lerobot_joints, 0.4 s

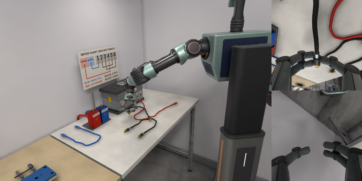R joints -16 7 137 4 -99 -86, 384 -257 144, 37 -3 -93, 1 100 -3, 30, tips 0 -24 129, 12 23 130, -12 23 131. L joints -17 67 85 58 -89 79, 278 622 80, -32 15 -93, -15 -98 -11, 12, tips 0 16 129, 12 -13 131, -12 -13 130. Torso joints 853. Base. Camera -954 599 689, 94 -3 -34, -5 -100 -6
{"right_j1.pos": -16.2, "right_j2.pos": 6.8, "right_j3.pos": 136.8, "right_j4.pos": 3.7, "right_j5.pos": -98.7, "right_j6.pos": -85.6, "right_grip.pos": 24, "right_thumb_x.pos": 0.0, "right_thumb_y.pos": -24.4, "right_thumb_z.pos": 129.2, "right_index_x.pos": 11.5, "right_index_y.pos": 22.9, "right_index_z.pos": 130.5, "right_middle_x.pos": -11.5, "right_middle_y.pos": 22.9, "right_middle_z.pos": 130.8, "left_j1.pos": -17.3, "left_j2.pos": 67.0, "left_j3.pos": 85.0, "left_j4.pos": 58.2, "left_j5.pos": -88.9, "left_j6.pos": 79.4, "left_grip.pos": 9, "left_thumb_x.pos": 0.0, "left_thumb_y.pos": 15.9, "left_thumb_z.pos": 129.1, "left_index_x.pos": 11.5, "left_index_y.pos": -12.5, "left_index_z.pos": 130.5, "left_middle_x.pos": -11.5, "left_middle_y.pos": -13.5, "left_middle_z.pos": 130.4, "t1.pos": 853.1, "forward.pos": 0.0, "left.pos": 0.0, "turn_left.pos": 0.0}

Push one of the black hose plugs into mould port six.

{"right_j1.pos": -16.3, "right_j2.pos": 6.9, "right_j3.pos": 136.8, "right_j4.pos": 3.7, "right_j5.pos": -98.7, "right_j6.pos": -85.6, "right_grip.pos": 24, "right_thumb_x.pos": 0.0, "right_thumb_y.pos": -24.3, "right_thumb_z.pos": 129.2, "right_index_x.pos": 11.5, "right_index_y.pos": 23.0, "right_index_z.pos": 130.2, "right_middle_x.pos": -11.5, "right_middle_y.pos": 23.3, "right_middle_z.pos": 131.2, "left_j1.pos": -19.7, "left_j2.pos": 69.3, "left_j3.pos": 88.2, "left_j4.pos": 59.3, "left_j5.pos": -83.9, "left_j6.pos": 78.4, "left_grip.pos": 0, "left_thumb_x.pos": 0.0, "left_thumb_y.pos": 2.3, "left_thumb_z.pos": 120.7, "left_index_x.pos": 11.5, "left_index_y.pos": -1.8, "left_index_z.pos": 124.8, "left_middle_x.pos": -11.5, "left_middle_y.pos": -1.4, "left_middle_z.pos": 124.1, "t1.pos": 853.2, "forward.pos": 0.0, "left.pos": 0.0, "turn_left.pos": 0.0}
